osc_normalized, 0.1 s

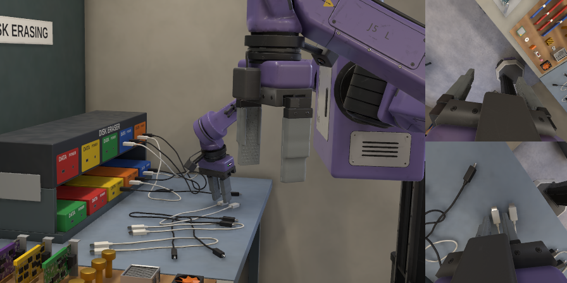R 355 -364 887, -16 -23 -96, -82 58 0, 28. L 256 523 1160, 0 0 -100, 48 -88 0, 94. Base. Camera 281 1201 1292, 7 -99 -16, -100 -7 2

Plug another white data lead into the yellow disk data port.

[0.000, 0.000, -0.008, 0.000, 0.000, 0.000, 0.41, 0.000, 0.000, 0.000, 0.000, 0.000, 0.000, -1.00, 0.000, 0.000, 0.000]
